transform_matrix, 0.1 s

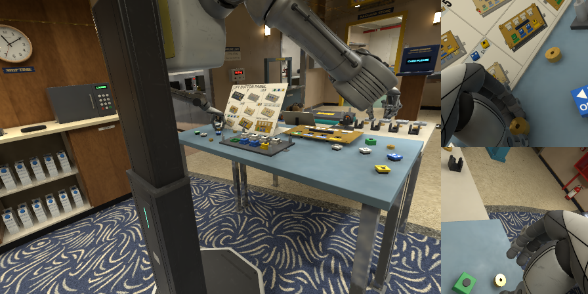R 656 -414 983, -1 0 -100, 66 -75 -1, 43, tips 14 21 134, 26 80 136, 7 80 135, -11 43 71. L 496 388 866, 0 0 -100, -87 50 0, 17, tips 16 -32 134, 26 -66 135, 7 -66 135, -11 -46 60. Base. Camera -352 -622 1196, 61 72 -33, 74 -66 -9
right matrix: 0.751 0.660 -0.008 0.656 0.660 -0.751 0.004 -0.414 -0.003 -0.008 -1.000 0.983; gripper: 0.043; thumb: 0.014 0.021 0.134; index: 0.026 0.080 0.136; middle: 0.007 0.080 0.135; ring: -0.011 0.043 0.071
left matrix: -0.498 -0.867 -0.001 0.496 -0.867 0.498 0.002 0.388 -0.001 0.002 -1.000 0.866; gripper: 0.017; thumb: 0.016 -0.032 0.134; index: 0.026 -0.066 0.135; middle: 0.007 -0.066 0.135; ring: -0.011 -0.046 0.060
base: 0.000 0.000 0.000

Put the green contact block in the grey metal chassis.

right matrix: 0.750 0.661 -0.004 0.670 0.661 -0.750 0.003 -0.401 -0.001 -0.004 -1.000 0.944; gripper: 0.044; thumb: 0.014 0.020 0.134; index: 0.026 0.081 0.135
left matrix: -0.498 -0.867 -0.001 0.497 -0.867 0.498 0.001 0.388 -0.001 0.002 -1.000 0.866; gripper: 0.003; thumb: 0.011 -0.051 0.128; index: 0.024 -0.055 0.132; middle: 0.007 -0.059 0.132
